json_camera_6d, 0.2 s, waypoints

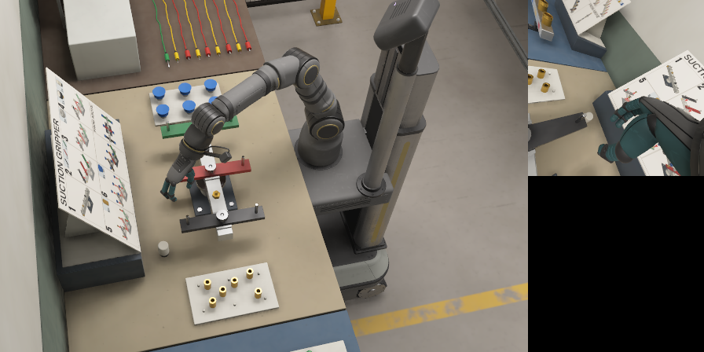R -209 37 1769, -3 57 82, -75 53 -40, 39, tips 12 14 104, 20 65 105, 5 65 105. Base. Camera 2491, 5 -57 -82
{"arm": {"position": [-0.209, 0.037, 1.769], "rotation": [0.660, 0.630, -0.410, -0.751, 0.528, -0.397], "gripper": 0.039, "thumb": [0.012, 0.014, 0.104], "index": [0.020, 0.065, 0.105], "middle": [0.005, 0.065, 0.105]}, "base": [0.000, 0.000, 0.000]}

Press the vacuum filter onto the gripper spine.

{"arm": {"position": [-0.252, 0.115, 1.770], "rotation": [0.965, 0.234, -0.121, -0.261, 0.785, -0.562], "gripper": 0.038, "thumb": [0.012, 0.014, 0.104], "index": [0.020, 0.065, 0.105], "middle": [0.005, 0.065, 0.105]}, "base": [0.000, -0.001, 0.000]}
